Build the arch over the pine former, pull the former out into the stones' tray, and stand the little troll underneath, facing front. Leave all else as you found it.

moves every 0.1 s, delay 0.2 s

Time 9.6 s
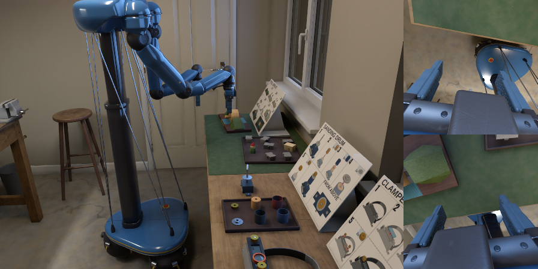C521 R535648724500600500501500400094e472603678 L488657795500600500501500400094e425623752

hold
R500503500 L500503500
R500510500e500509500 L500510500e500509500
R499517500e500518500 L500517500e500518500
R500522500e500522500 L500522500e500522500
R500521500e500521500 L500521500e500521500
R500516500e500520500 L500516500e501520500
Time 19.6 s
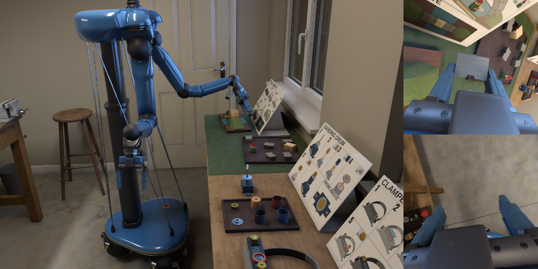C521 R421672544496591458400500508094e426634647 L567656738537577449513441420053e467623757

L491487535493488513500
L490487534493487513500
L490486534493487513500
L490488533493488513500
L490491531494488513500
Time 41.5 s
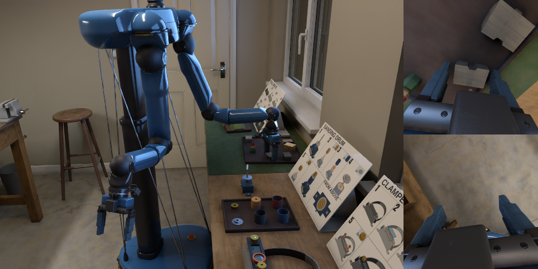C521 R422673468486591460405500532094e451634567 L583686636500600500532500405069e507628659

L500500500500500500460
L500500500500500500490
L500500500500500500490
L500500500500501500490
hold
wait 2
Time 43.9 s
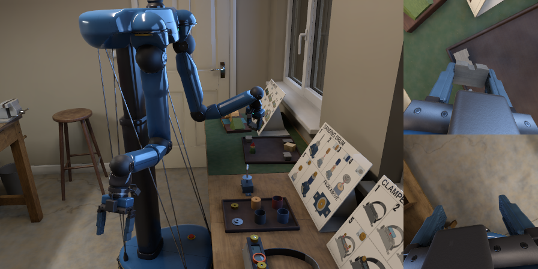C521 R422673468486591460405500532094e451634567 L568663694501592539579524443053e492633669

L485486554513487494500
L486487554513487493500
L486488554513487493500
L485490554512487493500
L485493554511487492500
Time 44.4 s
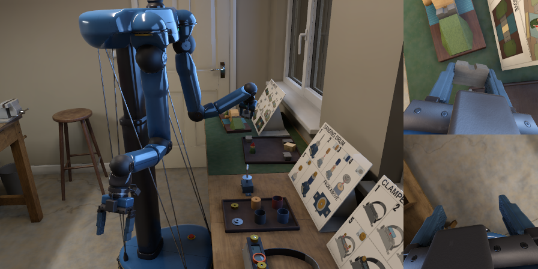C521 R422673468486591460405500532094e451634567 L561656723499581558593523470053e488633671

L486497553511487491500
L486500553511488491500
L487502551511488491500
L487505548510489491500
L490506539507491493500
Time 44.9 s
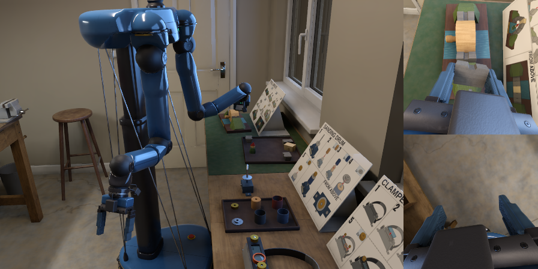C521 R422673468486591460405500532094e451634567 L553653753495569572599510497053e488633674

L493505529505494495500
L496502516503497497500
hold
hold
hold
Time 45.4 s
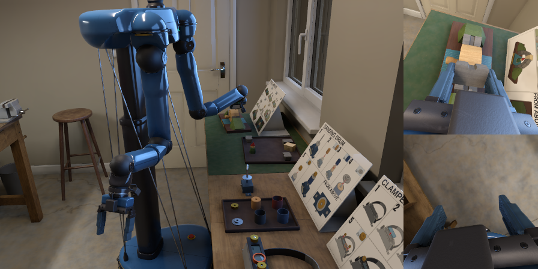C521 R422672468486591460405500532094e451634567 L550656768492563577599500510053e489633678

L500508499501499500500
L501517498
L501521498501500500500
L500521498
L500517499
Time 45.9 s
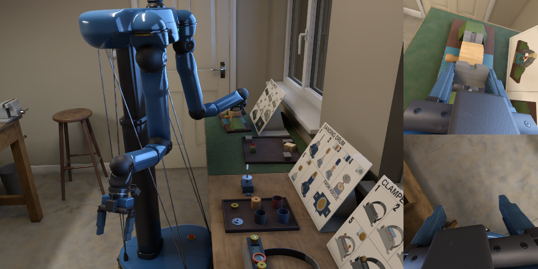C521 R422673468486591460405500532094e451634567 L550660768491562578599500511053e489633677

L500513499
L500509500
L500506500
hold
hold
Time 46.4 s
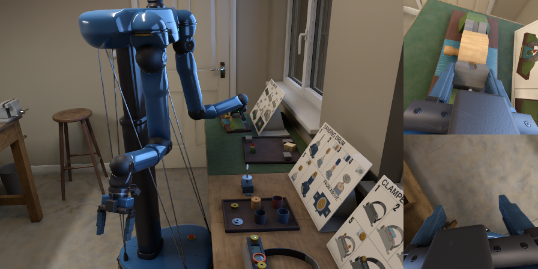C521 R422673468486591460405500532094e451634567 L550668767492562578599500511053e488633677

L500501500500500500513
hold
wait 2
L500500500
hold
hold
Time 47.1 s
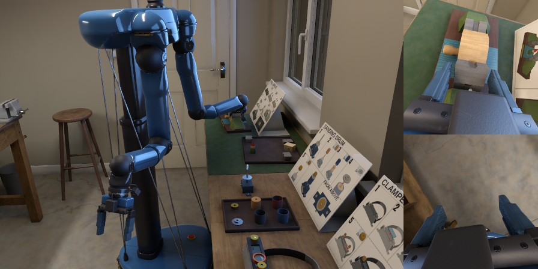C521 R422673468486591460405500532094e451634567 L550669767492561578599500511066e488633677

hold
L502493490
L504487478499501501500
L508487465496505502500
L511491457493509503500
L513497457492512505500
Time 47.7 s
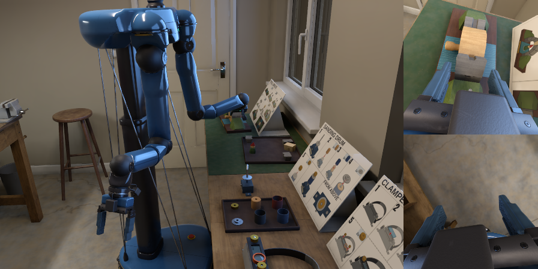C521 R422672468486591460405500532094e451634567 L551665761492563578600501509066e487633675

L514502460491513505503
L515504462491513504500
L515505462492514504500
L514505461492515504500
L514504461492515503500
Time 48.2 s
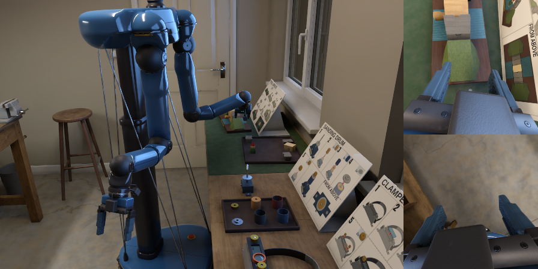C521 R422673468486591460405500532094e451634567 L558665738504573568599508485068e482634671

L514503461493515503500
L515504462494515502500
L515504461494515502500
L515504461494516501500
L515503461495516501500
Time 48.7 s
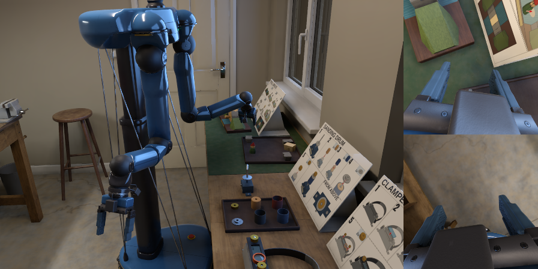C521 R422673468486591460405500532094e451634567 L565667716517582555590510457069e479634669

L514503461495516501500
L514503461495516500500
L514503461496516499500
L515503460497516499500
L515503461497516498500
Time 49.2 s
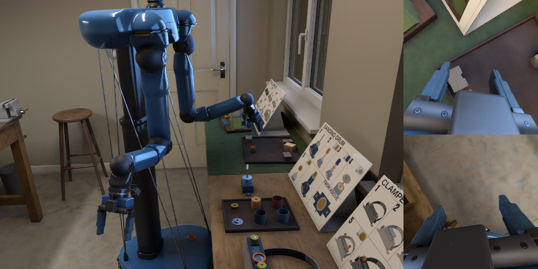C521 R422673468486591460405500532094e451634567 L573669694530586541573507432069e477634669

L514503461497516498500
L514503461498517498500
L514502461498516497500
L514502461498516496500
L514502461499516496500
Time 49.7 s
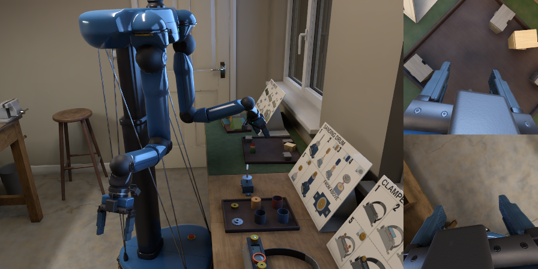C521 R422673468486591460405500532094e451634567 L580670672543586526548502413069e477634669

L514502461500516496500
L515501461500516495500
L515501461500516494500
L513501462501515494500
L512501465501514494500
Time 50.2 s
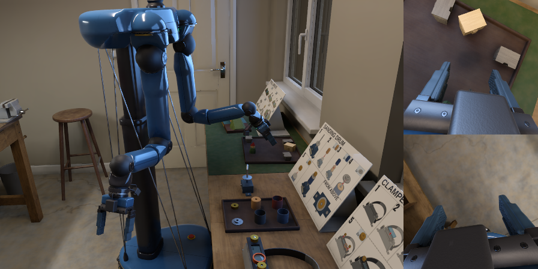C521 R422673468486591460405500532094e451634567 L588671651556582511520499402069e479634668

L510501471501511495500
L508501478501508496500
L504500488500505498500
L501500497
hold
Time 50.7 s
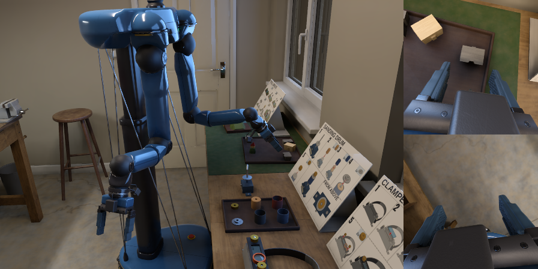C521 R422673468486591460405500532094e451634567 L593672635564577500499500400069e482634666

hold
L504504501
L508510501
L512514501
L514516501500500499500
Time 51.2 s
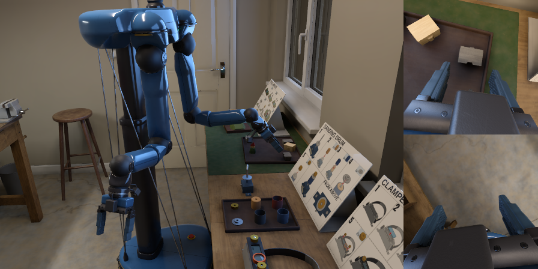C521 R422673468486591460405500532094e451634567 L594673635564577499499500400069e483634666

L514516501
L512515501
L509511501
L506508501
L504504500
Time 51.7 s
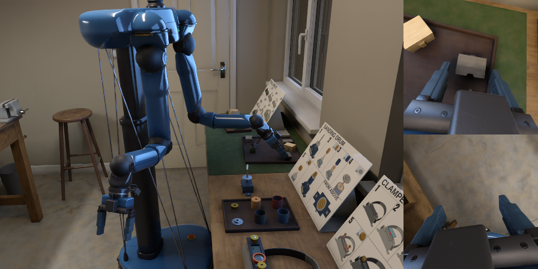C521 R422673468486591460405500532094e451634567 L601682635565576499499500400069e488633664

hold
hold
L499500500500500500460
L499500500500500500460
L500499500500500500460
L500499500
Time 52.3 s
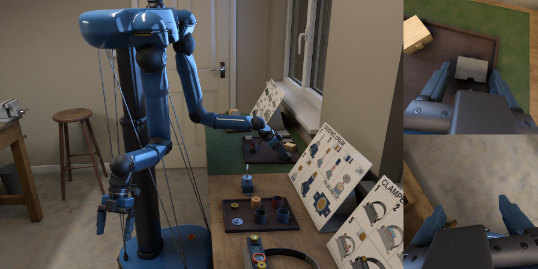C521 R422673468486591460405500532094e451634567 L603684635565576499499500400069e490633664

L500500500500500500460
L500500500500500500490
L500500500500500500490
L500500500500500500490
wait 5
L500488501
L500475504499499500500
L500465515497496499500
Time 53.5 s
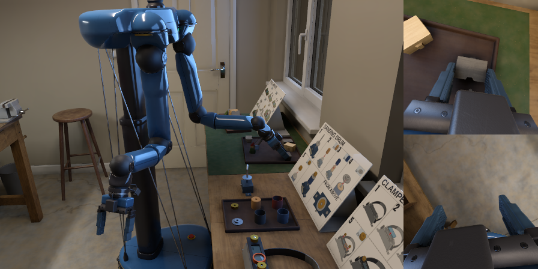C521 R422673468486591460405500532094e451634567 L603683635565576499499500400053e490633664

L500461527494494499500
L500462537491492498500
L501466543490490498500
L500468545490489498500
L500469545490489498500
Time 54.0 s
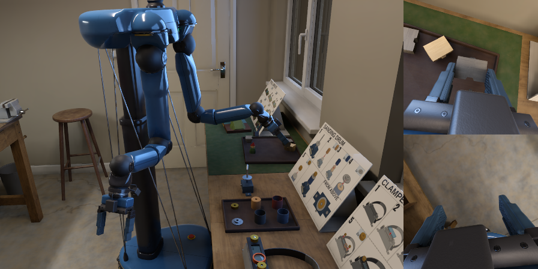C521 R422673468486591460405500532094e451634567 L603665646566575498507491401053e487633666

L498473546490489499500
L495476548489489501500
L492479550489489503500
L489483550490488504500
L486489551491488505500
